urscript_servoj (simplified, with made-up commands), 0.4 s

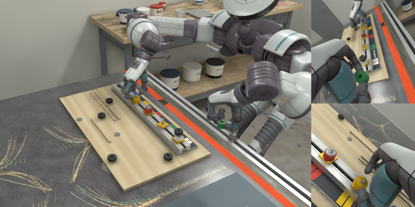R joints 126 51 -81 126 60 -77 62, 694 -100 66, 3 1 -100, 97 25 3, 25, tips 24 27 133, 25 90 136, 9 54 93. L joints 120 75 -62 102 121 -85 -45, 643 390 181, 1 -3 -100, -24 97 -3, 12, tips 24 -35 133, 26 -78 136, 9 -56 79. Torso joints 272. Base. Camera 1296 1041 806, -45 -73 -52, -85 52 1
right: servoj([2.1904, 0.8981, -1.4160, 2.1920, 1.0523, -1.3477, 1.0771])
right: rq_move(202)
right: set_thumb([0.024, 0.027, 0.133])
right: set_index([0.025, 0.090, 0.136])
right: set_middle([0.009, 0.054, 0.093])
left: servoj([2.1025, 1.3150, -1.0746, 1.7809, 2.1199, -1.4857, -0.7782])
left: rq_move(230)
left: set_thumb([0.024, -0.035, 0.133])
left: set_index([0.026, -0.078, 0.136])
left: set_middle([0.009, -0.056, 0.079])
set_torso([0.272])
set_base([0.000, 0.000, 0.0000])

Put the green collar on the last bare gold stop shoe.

right: servoj([2.2222, 0.8148, -1.3867, 2.1654, 1.0831, -1.4132, 1.1086])
right: rq_move(201)
right: set_thumb([0.024, 0.026, 0.133])
left: servoj([2.1018, 1.3149, -1.0749, 1.7792, 2.1201, -1.4861, -0.7798])
left: rq_move(255)
left: set_thumb([0.024, -0.039, 0.132])
left: set_index([0.027, -0.074, 0.134])
set_base([0.000, 0.000, -0.0001])
